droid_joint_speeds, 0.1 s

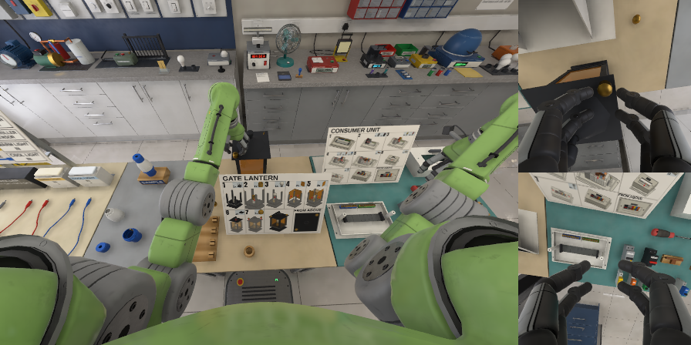R joints 52 24 76 16 69 -157 96, 403 -607 312, 0 1 -100, 19 -98 0, 39, tips 18 -27 147, 18 28 146, -18 28 146, -18 -28 146. L joints -14 11 81 18 48 -132 -39, 594 73 255, 11 -2 -99, 19 98 0, 32, tips 19 24 146, 18 -24 147, -18 -24 147, -18 24 147. Torso joints 846. Base. Head -2 56. Camera 105 -6 800, 55 -2 -83, -4 -100 0

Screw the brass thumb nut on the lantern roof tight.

[0.00, 0.02, 0.02, -0.03, 0.01, -0.01, 0.01, 0.69, 0.000, 0.000, 0.000, 0.000, 0.000, 0.000, 0.000, 0.000, 0.000, 0.000, 0.000, 0.000, -0.04, 0.07, 0.02, -0.13, -0.14, -0.11, 2.12, 0.74, 0.000, 0.000, 0.000, 0.000, 0.000, 0.000, 0.000, 0.000, 0.000, 0.000, 0.000, 0.000, -0.007, 0.000, 0.000, 0.00, 0.00, 0.00]
